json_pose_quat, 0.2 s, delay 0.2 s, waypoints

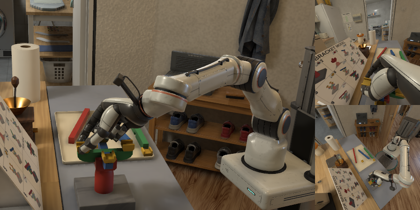R 818 167 174, 64 -10 -76, -17 -99 -1, 14, tips 22 43 176, 21 92 178, 10 64 89, -15 60 80, -31 59 72. Base. Camera 1127 1222 709, -41 -84 -35, -91 41 7
{"arm": {"position": [0.818, 0.167, 0.174], "rotation": [0.026, 0.934, -0.080, 0.347], "gripper": 0.014, "thumb": [0.022, 0.043, 0.176], "index": [0.021, 0.092, 0.178], "middle": [0.010, 0.064, 0.089], "ring": [-0.015, 0.060, 0.080], "little": [-0.031, 0.059, 0.072]}, "base": [0.000, 0.000, 0.000]}

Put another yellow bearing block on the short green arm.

{"arm": {"position": [0.818, 0.168, 0.174], "rotation": [0.029, 0.934, -0.079, 0.349], "gripper": 0.025, "thumb": [0.021, 0.034, 0.177], "index": [0.021, 0.100, 0.178], "middle": [0.010, 0.063, 0.094], "ring": [-0.015, 0.059, 0.084], "little": [-0.031, 0.058, 0.074]}}
